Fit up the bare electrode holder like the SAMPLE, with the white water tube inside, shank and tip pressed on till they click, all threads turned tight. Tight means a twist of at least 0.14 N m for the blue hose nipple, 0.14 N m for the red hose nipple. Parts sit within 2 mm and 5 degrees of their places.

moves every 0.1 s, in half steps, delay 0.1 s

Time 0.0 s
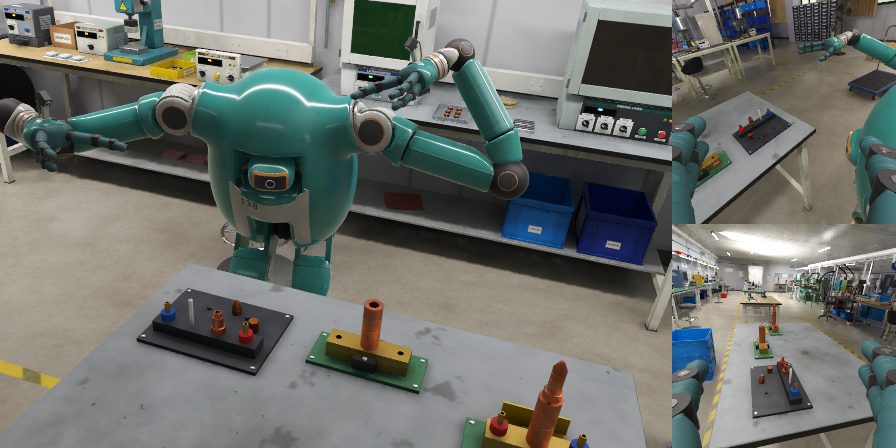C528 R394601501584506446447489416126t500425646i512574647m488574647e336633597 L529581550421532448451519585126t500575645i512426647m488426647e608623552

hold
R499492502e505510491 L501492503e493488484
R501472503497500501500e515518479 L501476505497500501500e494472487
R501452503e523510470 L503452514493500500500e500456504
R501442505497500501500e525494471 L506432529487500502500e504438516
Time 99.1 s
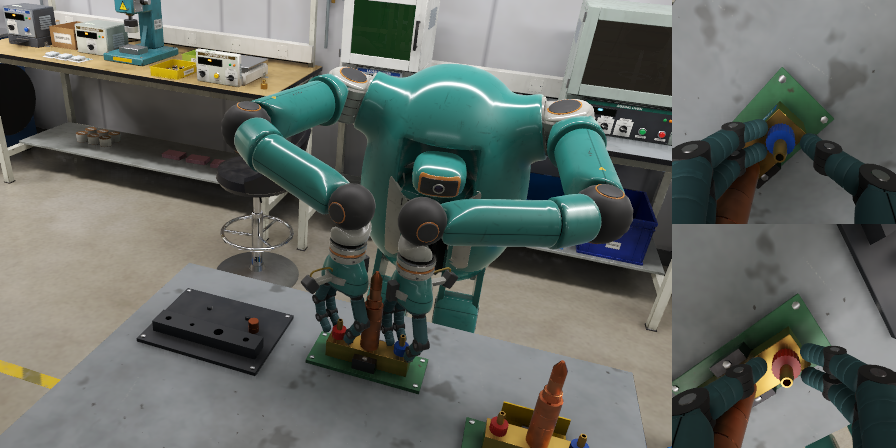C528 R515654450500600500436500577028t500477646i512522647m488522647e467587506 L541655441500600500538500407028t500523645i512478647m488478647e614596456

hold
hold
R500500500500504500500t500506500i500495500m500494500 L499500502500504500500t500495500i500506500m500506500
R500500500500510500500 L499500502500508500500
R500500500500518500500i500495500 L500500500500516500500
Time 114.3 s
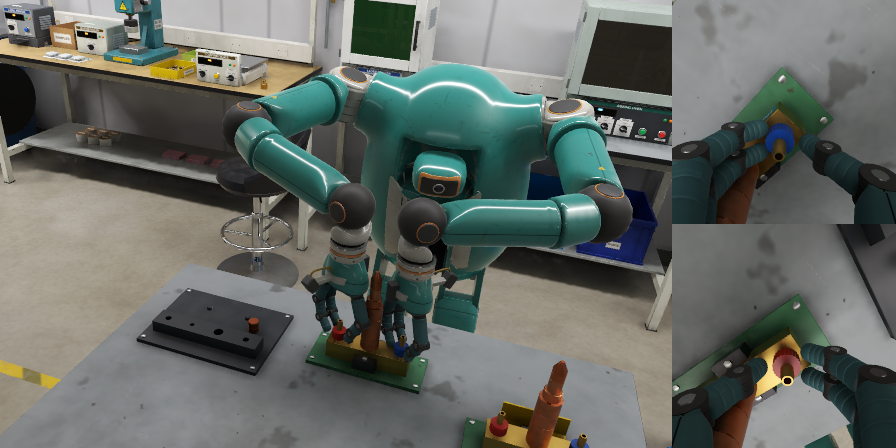C528 R515654449500600500435500576028t500477645i512522647m488522646e468587506 L541655441500600500539500408027t500523645i512478646m488478647e614596456

Lt500501500
L499500502
R500502500
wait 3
R500500500500504500500t500504500i500494500m500495500 L500500500500504500500t500495500i500504500m500505500
R500500500500510500500 L500500500500510500500
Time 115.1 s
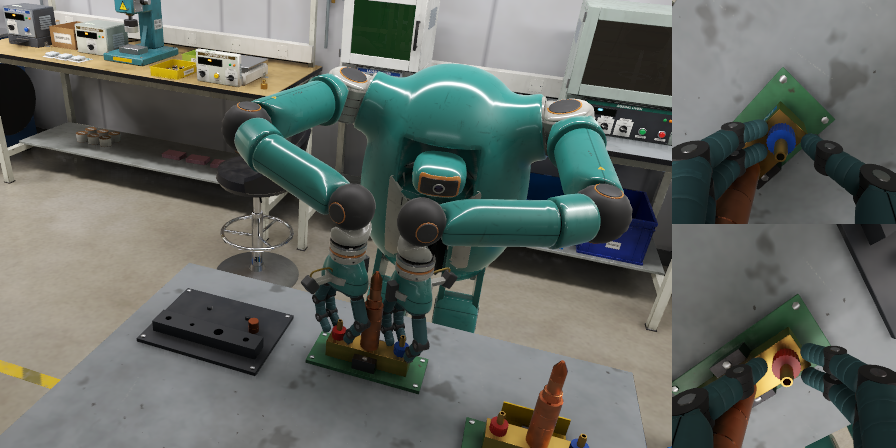C528 R515654449500600500436500577028t500477645i512522647m488522646e468587506 L541655441500600500538500407028t500523645i512478646m488478647e614596456

R500500500500518500500t500504500 L500500500500518500500t500495500i500504500m500505500
R500500500500530500500t500503499i500496499m500497499e500492500 L500500500500530500500t500496499i500503499m500503499
R500500500500560500500t500514494i500488495m500489496 L498500499499560502500t500485494i500511496m500512496
R498498499500588500500t500522490i500483492m500483493 L498500499499588502500t500480491i500515494m500515494
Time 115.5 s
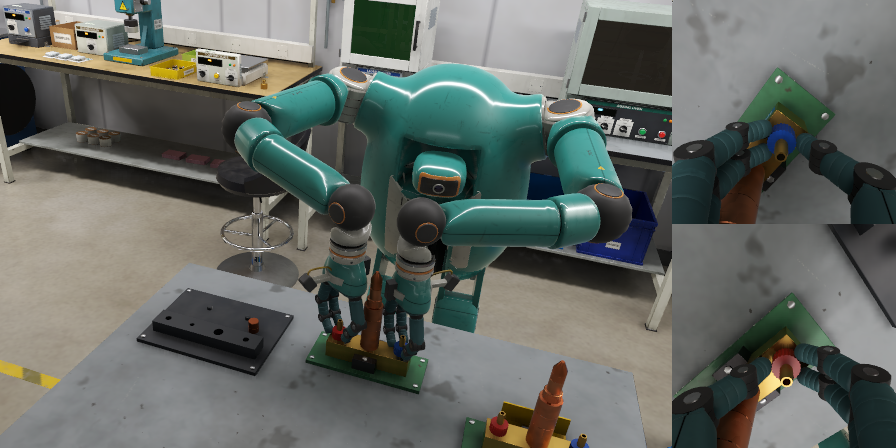C528 R515654450500600500447500585019t500481645i512517647m488518646e468587506 L541655441500600500525500403019t500518645i512482646m488483647e614596456

R497498501498602499500i500483493 L500498500500602500500t500483492i500514495m500513495
R497498501498606499500t500522490i500482493m500483493 L499498502500606500500t500484493m500513495
R499498502500608500500m500482493 L499498502499608502500
R499498502500608500500t500521490i500483493 L499498502499608502500t500485494i500512496m500512496
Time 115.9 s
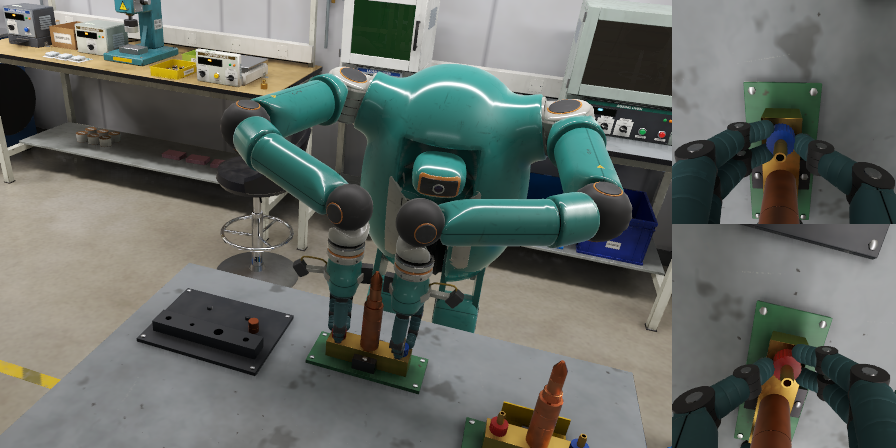C528 R515655449500600500514500599015t500484644i512515646m488517646e467586507 L540655441500600500456500410015t500516644i512483646m488484646e614595456

R500498500499608502500t500520490m500483493 L499498502499608502500t500486494
R500498500499600502500t500519491i500484493m500484494 L500498500500600500500t500485494
R500498500500562500500 L500498500500562500500t500487495i500511497m500510497
R500498500500524500500 L500498500500524500500i500510497
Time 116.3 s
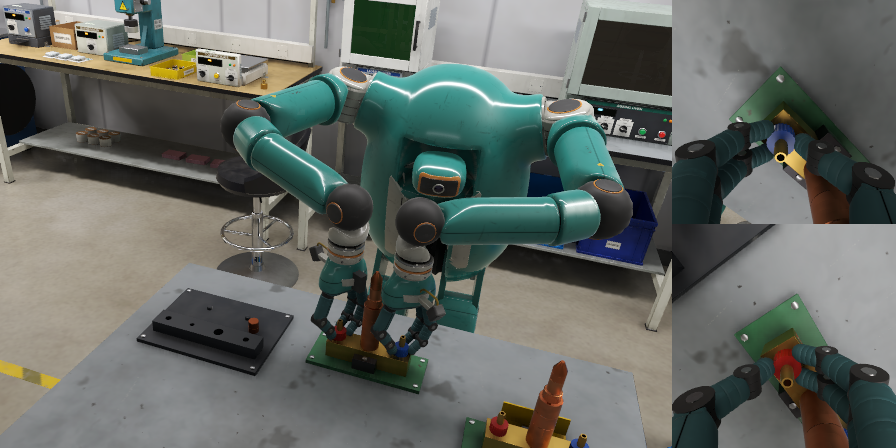C528 R514655450500600500579500561015t500484644i512515646m488517646e467586507 L540655442500600500406500466015t500516645i512484646m488484646e614594456

Ri500485494 Lt500488495i500509497m500509497
Rt500518492 Lt500490496m500508497
Rt500514494i500489496m500488496 Lt500493497i500506498m500506498
R501498498500496500500t500505498i500496499m500496499 L501498498499496502500t500497499i500502499m500502499
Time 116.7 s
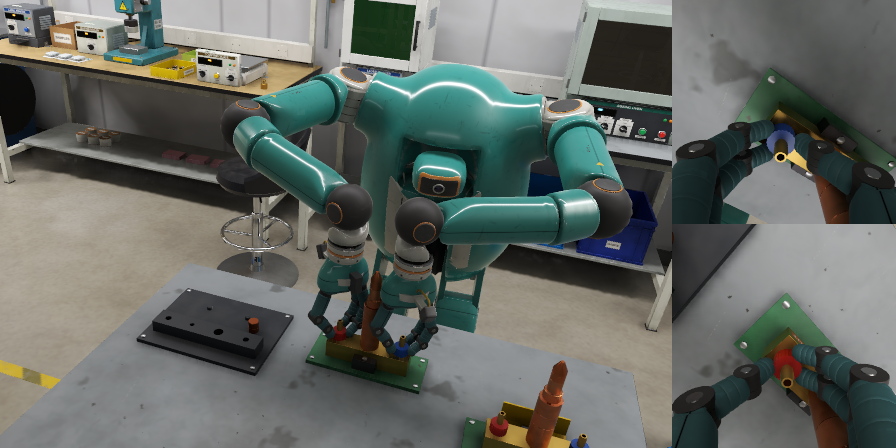C528 R514654450500600500585500552015t500484644i512515646m488517646e467586507 L540655442500600500403500476016t500516645i512483646m488484646e613594456

R501498498500494500500t500499500i500501500m500501500 L501498498499494502500t500501500i500499500m500499500
R501498498500492500500t500498500i500502500m500502500 L501500498500492500500t500502500i500498500m500498500
R501500498500482500500t500497500i500503500m500503500 L501500498501482498500t500503500i500497500m500497500
R500500500500448500500m500503500 L500500500501446498500t500503500i500496500m500497500
